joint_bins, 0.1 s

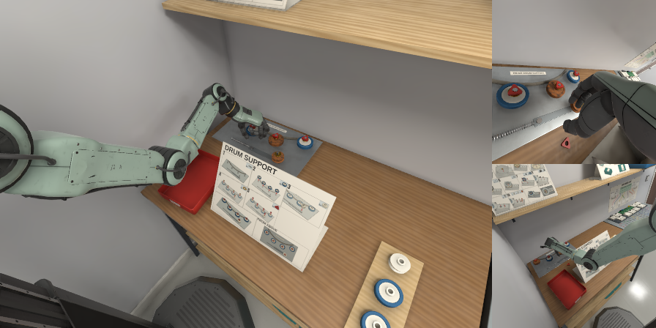R joints -20 32 64 -34 -82 69, 730 127 139, 0 0 -100, 68 -74 0, 40, tips 19 27 149, 31 86 150, 8 86 150, -13 48 80. Torso joints 821. Base. Camera 157 -401 855, 45 47 -76, 63 -77 -10

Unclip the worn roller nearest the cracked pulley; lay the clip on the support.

128 128 129 128 128 128 90 128 128 128 128 128 128 128 128 128 128 128 128 128 131 128 128
